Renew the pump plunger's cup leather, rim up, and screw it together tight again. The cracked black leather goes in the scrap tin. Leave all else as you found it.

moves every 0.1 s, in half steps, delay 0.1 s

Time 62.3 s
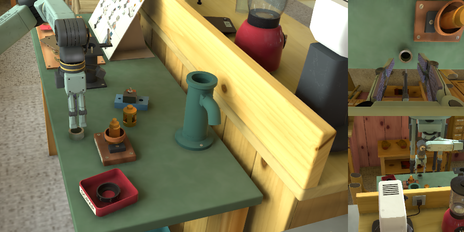C533 R444664489500600500537500407058e400614567

R500516500
R500504500
hold
hold
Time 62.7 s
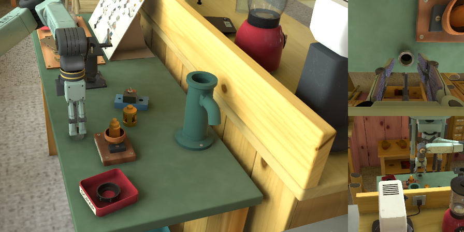C533 R443667489500600500537500407058e400615568

R500508500
R500516500
R500520500
R502518500
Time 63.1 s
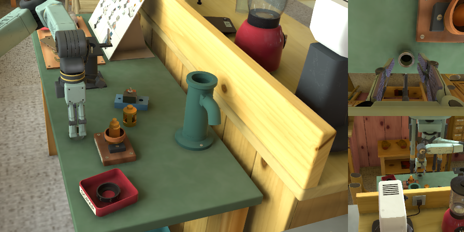C533 R443670489500600500537500407058e401616568

hold
R500504500
hold
R500500500500500500473
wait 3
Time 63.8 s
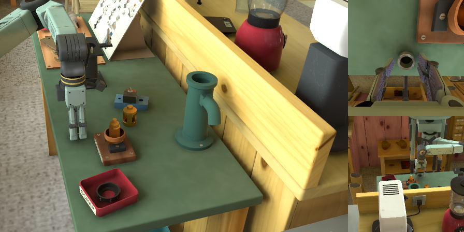C533 R444671488500600500537500407058e401617568

hold
hold
hold
hold
hold
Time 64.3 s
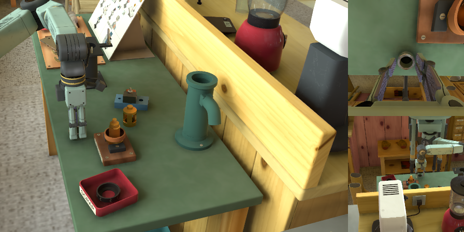C533 R444671488500600500537500407042e401617568

hold
hold
hold
hold
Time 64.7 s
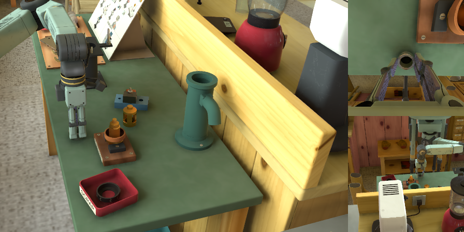C533 R444671488500600500537500407041e401617568

hold
hold
hold
R500492500
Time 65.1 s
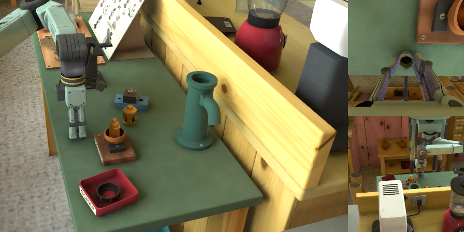C533 R444671488500600500537500407041e401617568

R500480500
R502458500
R508436497
R525418490
